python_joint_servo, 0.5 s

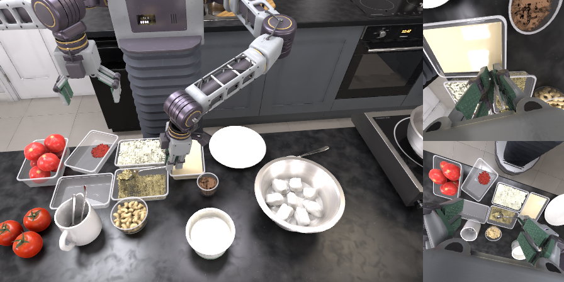R joints 98 42 -81 97 -82 104 -123, 564 -158 292, 0 0 -100, 0 100 0, 112. L joints 83 25 -91 77 95 -79 -27, 623 30 74, -8 -19 -98, 98 18 -12, 11. Torso joints 418. Camera 1179 84 761, -68 8 -73, 10 99 1
right.servo_j([1.712, 0.724, -1.408, 1.699, -1.433, 1.809, -2.142])
right.gripper.move(0.112)
left.servo_j([1.457, 0.429, -1.595, 1.352, 1.666, -1.371, -0.473])
left.gripper.move(0.011)
torso.move(0.418)

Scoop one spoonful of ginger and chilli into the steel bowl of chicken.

right.servo_j([1.711, 0.725, -1.408, 1.698, -1.433, 1.808, -2.143])
left.servo_j([1.382, 0.579, -1.512, 1.452, 1.738, -1.191, -0.562])
left.gripper.move(0.000)
